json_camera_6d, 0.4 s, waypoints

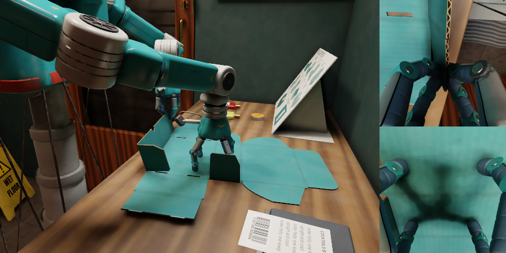R 60 91 680, -1 93 36, 83 -19 53, 96, tips 0 -55 123, 54 0 123, 0 55 123, -54 0 123. L -72 -37 893, 0 94 35, -81 21 -55, 4, tips 0 9 121, 10 0 121, 0 -8 120, -10 0 121. Base. Camera 340, 1 -94 -35
{"right": {"position": [0.060, 0.091, 0.680], "rotation": [-0.560, -0.299, 0.773, 0.829, -0.193, 0.525], "gripper": 0.096, "thumb": [0.000, -0.055, 0.123], "index": [0.054, 0.000, 0.123], "middle": [0.000, 0.055, 0.123], "ring": [-0.054, 0.000, 0.123]}, "left": {"position": [-0.072, -0.037, 0.893], "rotation": [0.589, 0.285, -0.756, -0.808, 0.207, -0.551], "gripper": 0.004, "thumb": [0.000, 0.009, 0.121], "index": [0.010, 0.000, 0.121], "middle": [0.000, -0.008, 0.120], "ring": [-0.010, 0.000, 0.121]}, "base": [0.000, 0.000, 0.000]}

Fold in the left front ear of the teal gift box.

{"right": {"position": [0.058, 0.104, 0.685], "rotation": [-0.560, -0.305, 0.770, 0.828, -0.189, 0.527], "gripper": 0.096, "thumb": [0.000, -0.055, 0.123], "index": [0.056, 0.000, 0.123], "middle": [0.000, 0.054, 0.123], "ring": [-0.056, 0.000, 0.124]}, "left": {"position": [-0.072, -0.036, 0.894], "rotation": [0.586, 0.292, -0.756, -0.810, 0.201, -0.551], "gripper": 0.000, "thumb": [0.000, -0.004, 0.112], "index": [-0.015, 0.000, 0.103], "middle": [0.000, 0.014, 0.105], "ring": [0.014, 0.000, 0.104]}, "base": [0.000, 0.000, 0.000]}
